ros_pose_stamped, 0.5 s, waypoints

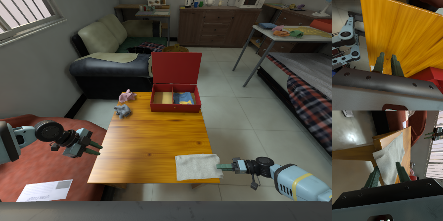R 368 -297 549, 8 90 -42, -2 42 90, 45. L 413 329 691, -1 -42 -91, 100 -1 -1, 20. Base. Head 0 50. Camera 216 0 1227, 64 0 -77, 0 -100 0
right_pose: {position: {x: 0.3678, y: -0.2966, z: 0.5488}, orientation: {x: 0.012, y: 0.843, z: 0.536, w: 0.039}}
right_gripper: {position: 0.0451}
left_pose: {position: {x: 0.4132, y: 0.3290, z: 0.6911}, orientation: {x: 0.693, y: 0.688, z: -0.155, w: 0.151}}
left_gripper: {position: 0.0200}
base: {forward: 0.0000, left: 0.0000, turn_left: 0.000}
head: {pan: -0.001, tilt: 0.872}

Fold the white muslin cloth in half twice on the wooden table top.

right_pose: {position: {x: 0.3679, y: -0.2966, z: 0.5499}, orientation: {x: 0.013, y: 0.842, z: 0.537, w: 0.039}}
right_gripper: {position: 0.0301}
left_pose: {position: {x: 0.4132, y: 0.3289, z: 0.6911}, orientation: {x: 0.693, y: 0.688, z: -0.155, w: 0.151}}
